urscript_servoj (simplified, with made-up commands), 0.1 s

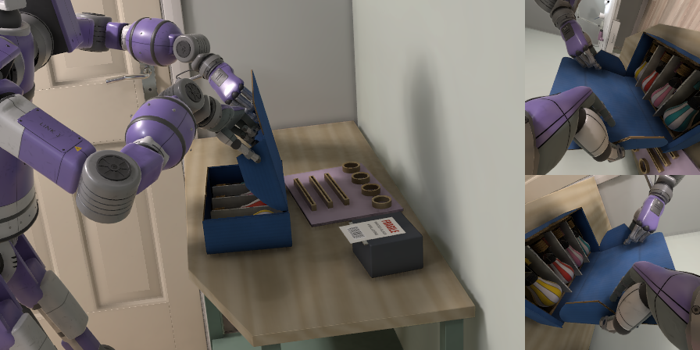R joints 72 26 -70 112 31 -58 -17, 498 63 214, 67 -4 -75, 8 100 2, 17, tips 16 24 125, 15 69 125, 7 43 74, -10 40 66. L joints 25 78 -21 115 86 -31 -69, 480 307 214, 65 14 -74, -23 97 -2, 22, tips 13 -19 125, 15 -69 125, 6 -43 74, -10 -40 66. Torso joints 499. Base. Camera 633 -1491 815, -8 92 -39, 100 4 -9
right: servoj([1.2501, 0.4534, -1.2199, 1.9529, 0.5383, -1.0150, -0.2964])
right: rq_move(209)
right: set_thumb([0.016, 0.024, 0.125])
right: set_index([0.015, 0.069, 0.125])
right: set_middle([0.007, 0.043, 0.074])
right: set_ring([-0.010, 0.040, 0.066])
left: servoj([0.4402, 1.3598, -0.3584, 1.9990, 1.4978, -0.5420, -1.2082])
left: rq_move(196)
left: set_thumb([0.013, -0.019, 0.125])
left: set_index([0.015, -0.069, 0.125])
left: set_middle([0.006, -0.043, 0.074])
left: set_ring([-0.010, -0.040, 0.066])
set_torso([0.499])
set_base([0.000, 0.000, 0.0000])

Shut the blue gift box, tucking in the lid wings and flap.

right: servoj([1.2511, 0.4509, -1.2206, 1.9475, 0.5403, -1.0118, -0.2983])
right: rq_move(250)
right: set_thumb([0.017, 0.031, 0.124])
right: set_index([0.015, 0.068, 0.125])
right: set_middle([0.006, 0.043, 0.074])
left: servoj([0.4443, 1.3529, -0.3613, 1.9952, 1.4979, -0.5469, -1.2097])
left: rq_move(239)
left: set_thumb([0.019, -0.028, 0.124])
set_base([0.000, 0.000, -0.0003])
